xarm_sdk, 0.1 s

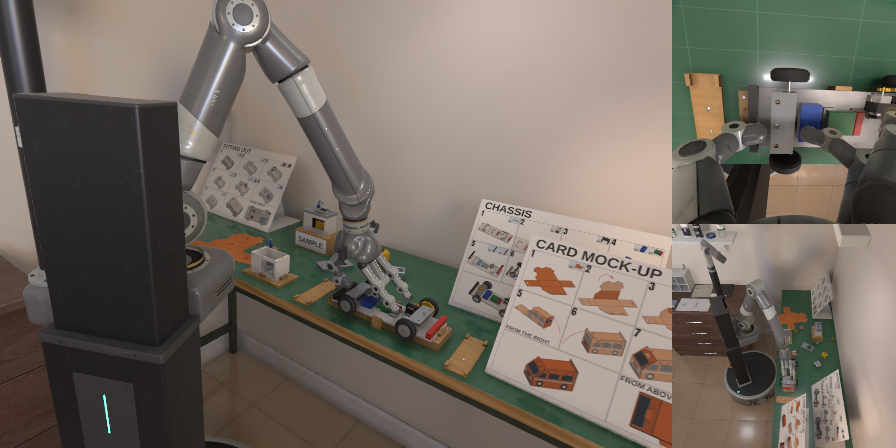R 278 -367 50, 14 -10 -99, -43 -90 3, 41, tips 0 -34 158, 30 123 159, 0 31 161, -30 123 158. Base. Camera -641 -450 539, 93 15 -33, 19 -98 7
arm.set_servo_cartesian([277.5, -366.9, 50.3, 178.2, -9.7, -25.2])
arm.set_gripper_position(230)
arm.move_thumb(0.0, -33.6, 157.9)
arm.move_index(30.3, 122.7, 158.5)
arm.move_middle(0.0, 30.9, 160.6)
arm.move_ring(-30.3, 123.2, 158.4)
base.move(0.0, 0.0, 0.0)

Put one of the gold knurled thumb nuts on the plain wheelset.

arm.set_servo_cartesian([277.5, -367.0, 56.2, 178.2, -9.7, -25.2])
arm.set_gripper_position(232)
arm.move_thumb(0.0, -34.2, 158.2)
arm.move_index(30.3, 124.6, 157.1)
arm.move_middle(0.0, 31.1, 160.5)
arm.move_ring(-30.3, 123.9, 157.2)
